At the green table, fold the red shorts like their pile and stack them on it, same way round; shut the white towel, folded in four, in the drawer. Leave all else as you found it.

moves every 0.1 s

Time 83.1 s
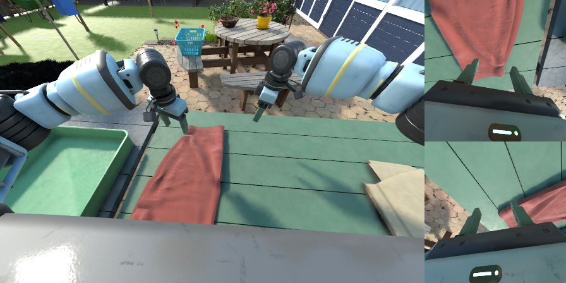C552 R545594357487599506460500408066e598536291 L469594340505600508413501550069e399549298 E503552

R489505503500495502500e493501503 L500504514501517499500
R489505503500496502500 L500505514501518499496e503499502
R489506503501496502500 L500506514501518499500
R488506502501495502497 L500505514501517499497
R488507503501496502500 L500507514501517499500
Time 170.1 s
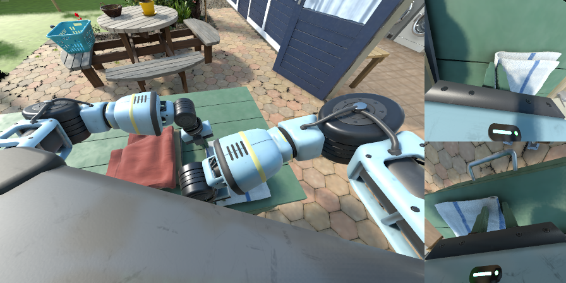C555 R505629279527596505405527484037e561547288 L494630335527596505595472517005e406565310 E514555

R495499499 L495499499
R497500499 L497499500
L499500500
hold
hold
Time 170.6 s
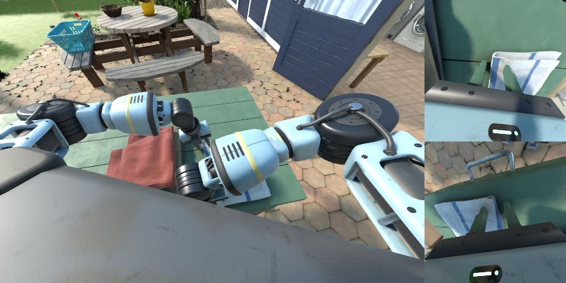C555 R504629279527596505405528484037e559547288 L493630335528596505594472517038e404565310 E514555

R499490500499500501500e501492501 L499491499500500502500
R497481499499499502503 L498481499499500503503
R497476499499499503500 L498476499499500503500
R498476499499500503505 L498476500499499504500
R499477500499499503500 L498477499499498504500
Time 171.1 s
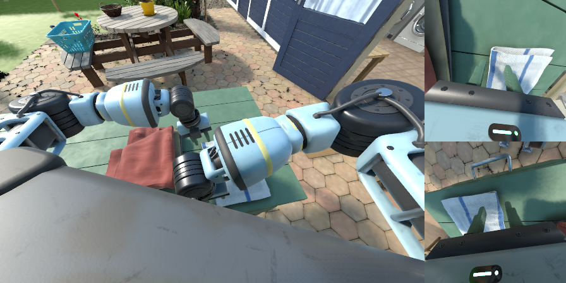C555 R502618278523597504404523482042e562541288 L492618334522597504596478518041e405560311 E514555

R499477500499496504500 L498477499499497504500e503485505
R501477502498493504500 L497477499498492504500e503485504
R504478503498489503500 L497478499498488503503e502487503
R508478505498487503500 L497478500498486503500
R511479506498487503500 L496478499497485503500
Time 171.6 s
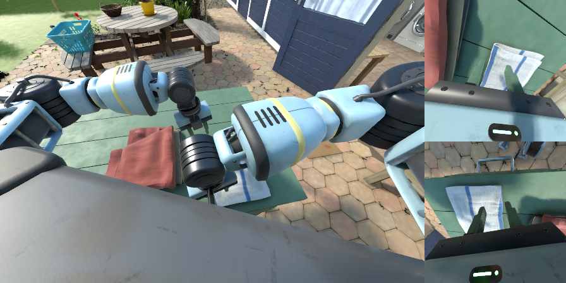C555 R505605280515599504408515464042e570534287 L490606334515599505591484537044e406553313 E514555

R516478509498487503500 L496478499498485503500
R519479510498487503503 L496480499498485504500
R523480512498487503500 L496480499497485504500
R526482514498487503500 L496481499497486503500
R528484515498487503500 L496483499498486503500
